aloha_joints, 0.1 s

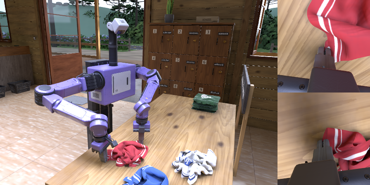R joints 102 92 63 109 -61 -89 -148, 399 -438 814, -2 14 -99, -18 97 14, 1. L joints 97 -23 62 55 -43 -82 44, 445 -187 813, 0 0 -100, -79 -61 0, 2. Torso joints 698. Base. Camera 1024 -1007 1414, -57 77 -29, 80 60 2
[1.687, -0.409, 1.081, 0.964, -0.745, -1.431, 0.764, 0.02, 1.781, 1.612, 1.098, 1.907, -1.065, -1.561, -2.588, 0.01, 0.698, 0.000, 0.000, 0.000]

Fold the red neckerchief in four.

[1.684, -0.412, 1.080, 0.958, -0.746, -1.432, 0.761, 0.00, 1.779, 1.610, 1.096, 1.908, -1.069, -1.556, -2.588, 0.06, 0.698, 0.000, 0.000, 0.000]
